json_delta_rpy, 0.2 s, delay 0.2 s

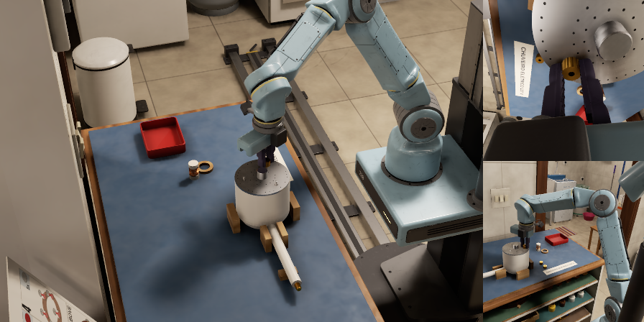R 519 176 1036, 0 0 -100, 88 48 0, 15. Camera 911 1550 2172, -18 -76 -62, -97 26 -3

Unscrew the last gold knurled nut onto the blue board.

{"arm": {"position": {"x": 0.6, "y": -0.2, "z": 0.0}, "rotation": {"roll": 0.0, "pitch": 0.0, "yaw": 6.4}, "grip": 0.42}}
